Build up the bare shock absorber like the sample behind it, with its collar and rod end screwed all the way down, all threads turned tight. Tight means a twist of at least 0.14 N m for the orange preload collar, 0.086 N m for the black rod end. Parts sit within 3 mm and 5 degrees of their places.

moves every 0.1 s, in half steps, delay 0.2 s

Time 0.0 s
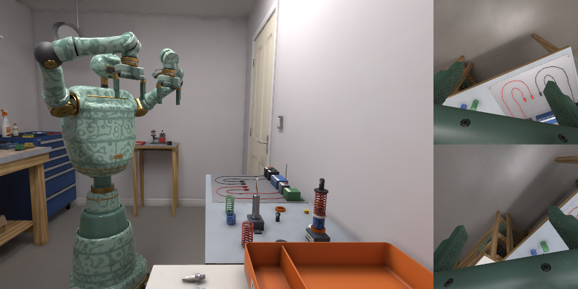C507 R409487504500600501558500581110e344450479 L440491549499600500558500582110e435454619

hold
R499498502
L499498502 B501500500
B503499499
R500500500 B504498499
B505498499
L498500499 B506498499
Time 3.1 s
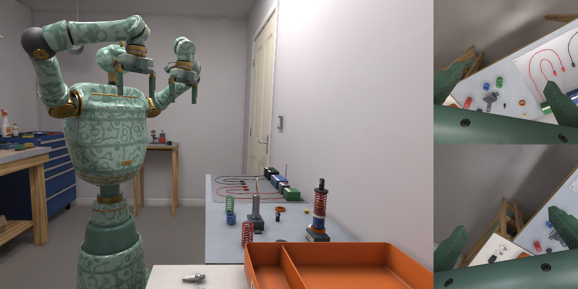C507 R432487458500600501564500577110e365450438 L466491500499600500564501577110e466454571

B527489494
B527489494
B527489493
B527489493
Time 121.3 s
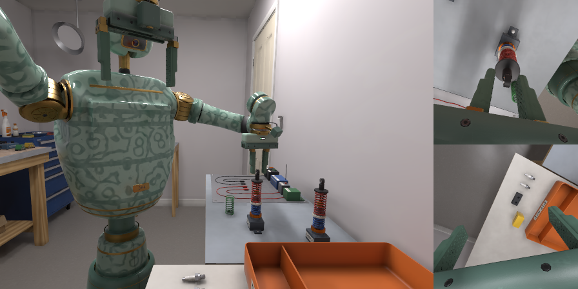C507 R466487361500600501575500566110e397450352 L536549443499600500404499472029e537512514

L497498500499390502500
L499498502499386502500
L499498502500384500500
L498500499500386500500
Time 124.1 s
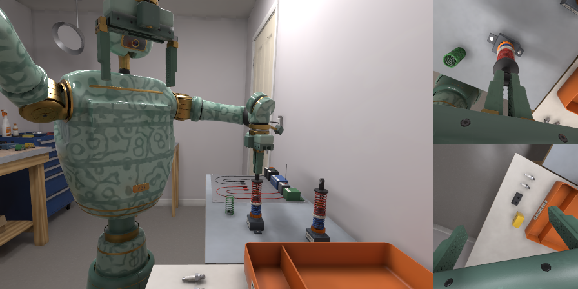C507 R466487361500600501575500566110e397451352 L535549444499600501506501400008e538504515

L503498500498616499500
L503498500498616499500
L503498500501610498500
L503498500501582498500
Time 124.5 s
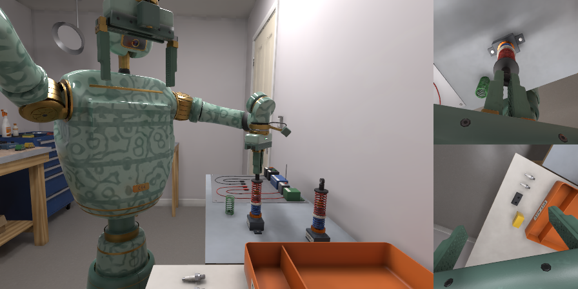C507 R466487361500600501575500566110e397450352 L535549444499600500428500431008e537510514

L503498500498550499521
L503498500498524499500
hold
hold
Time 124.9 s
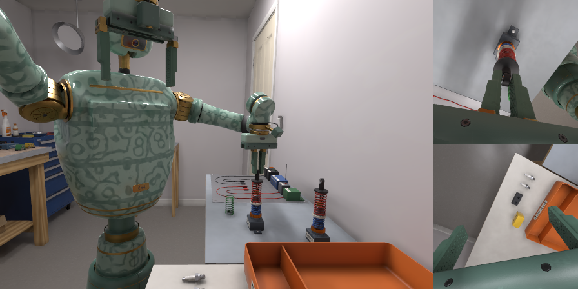C507 R466487361500600501575500566110e397450352 L535549444499600500403499477029e536513514

hold
hold
L500498500500460500500
L500498500500416500500e503484503
L498498499500396500500
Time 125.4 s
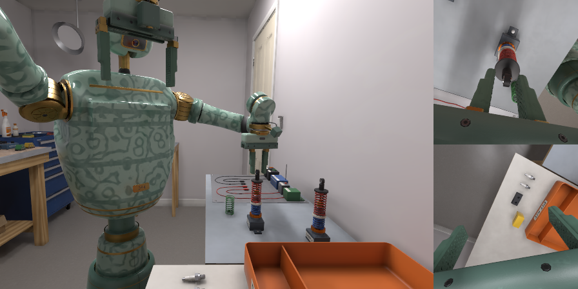C507 R466487361500600501575500566110e397450352 L535549443500600500403500474029e537512514

L497500500500390500500
L499498502498386499500
L499498502497384500500
L499500502497386500500
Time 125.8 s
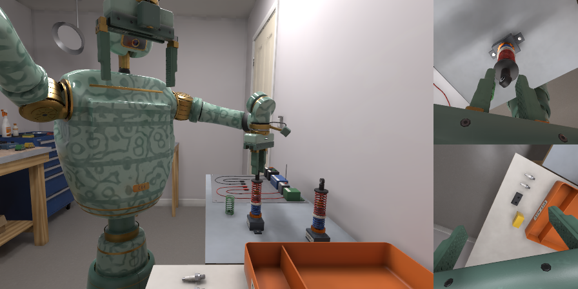C507 R466487361500600501575500566110e397450352 L535549443500600501451501413029e538507515

L500500500500386500500
L500498500500386500500
L499498502499386502500
L499500502499386502500
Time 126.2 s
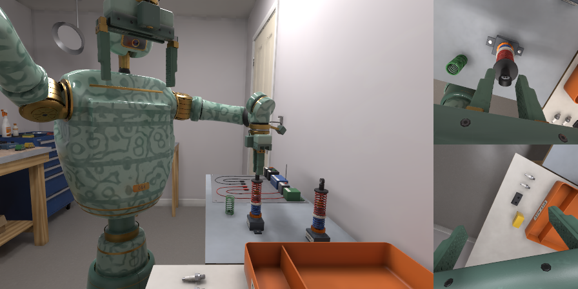C507 R466487361500600501575500566110e397450352 L536549443500600500536500407029e538501516

L499500502500386500500
L497498500500386500500
L498498499500390500500
L500498500500418500500
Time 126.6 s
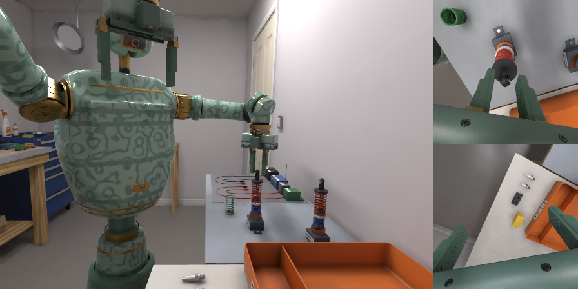C507 R466487361500600501575500566110e397450352 L536549444500600500595500468029e538496516

L499498502500452500471
L499500502500478500500
hold
hold
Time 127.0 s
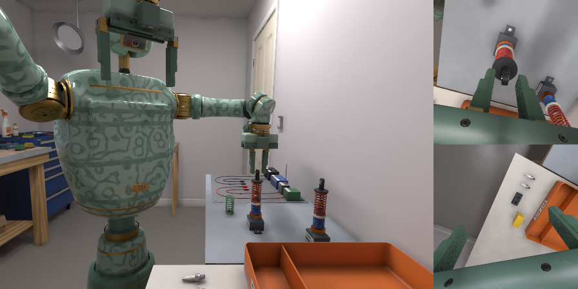C507 R466487361500600501575500566110e397450352 L535549443499600501598500521008e539494516

L502500501498508499500
L502500501500542500500
L502500501500580500500
L502500501500604500500e500526497
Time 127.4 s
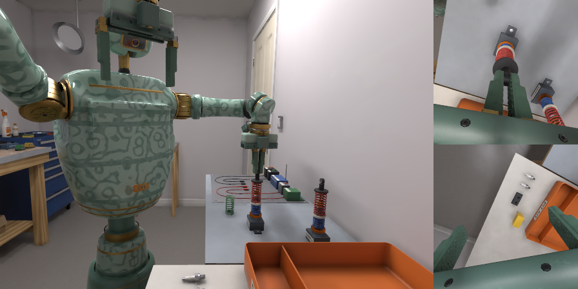C507 R466487361500600501575500566110e397450352 L535549443499600500599500515008e538495516

L503500500501612498500
L503500500501616498500
L503500500501616498500
L503500500500616500500
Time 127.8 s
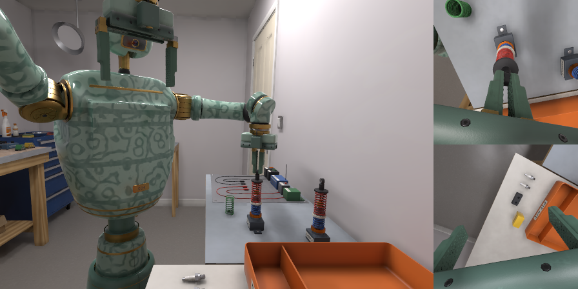C507 R466487361500600501575500566110e397451352 L535549443499600500581501442008e538500516

L503500500500616500500
L503500500498616499500
L503500500498616499500
L503500500501618498500
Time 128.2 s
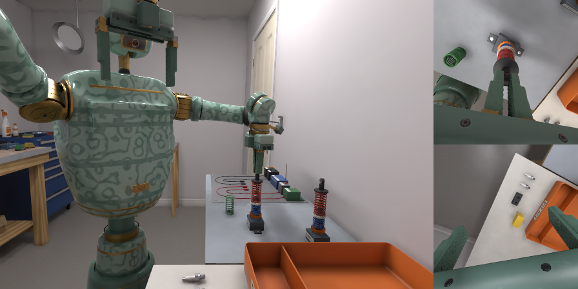C507 R466487361500600501575500566110e397451352 L535549444499600500507501400008e538504516

L503500500501618498500e495532493
L503500500500616497500
L503500500498610499500
L503500500500582500500
